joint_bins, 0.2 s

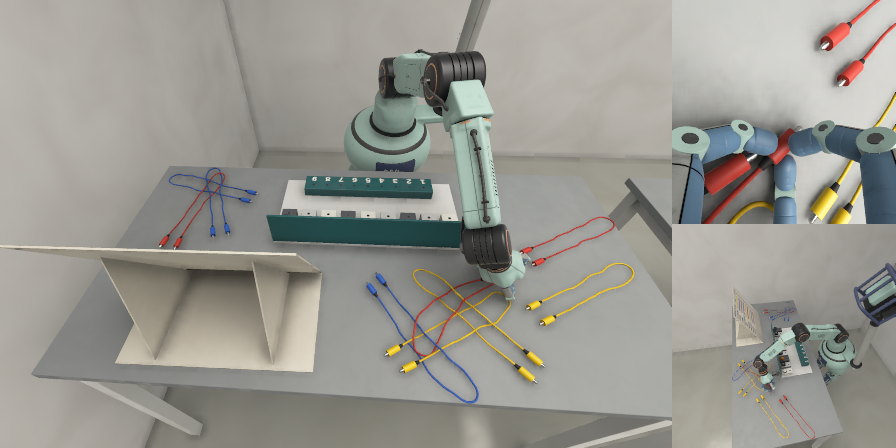R joints -1 53 66 38 68 -65, 572 151 7, -16 57 -81, 72 63 30, 12, tips 0 -15 132, 11 6 131, -12 8 133. Torso joints 255. Base. Camera 950 -306 688, -67 6 -74, 11 99 -2

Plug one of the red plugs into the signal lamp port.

128 125 129 128 130 129 0 128 129 127 128 128 128 128 127 127 128 128 128 128
